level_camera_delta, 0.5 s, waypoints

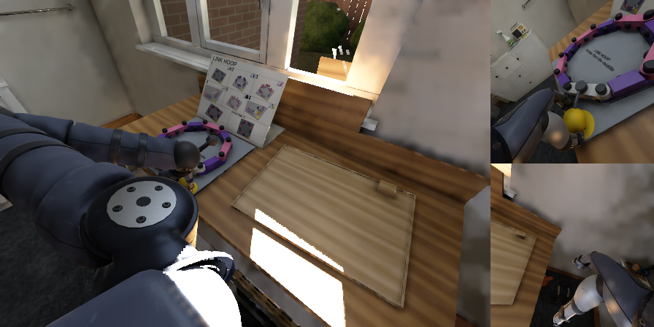R 427 222 90, 0 100 0, 83 0 56, 96, tips 15 -12 123, 21 106 124, 4 106 125, -13 107 122, -28 104 102. L -200 516 450, 6 100 3, 76 -3 -65, 42, tips 16 -17 124, 24 -74 125, 7 -73 125, -10 -43 56, -22 -42 51. Head 56 43. Camera 1283, 0 69 73, 100 0 0

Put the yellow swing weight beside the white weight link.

R500500500 L501470500500500500518t500508500i500490500m500490500r500502503l501501503 E499500
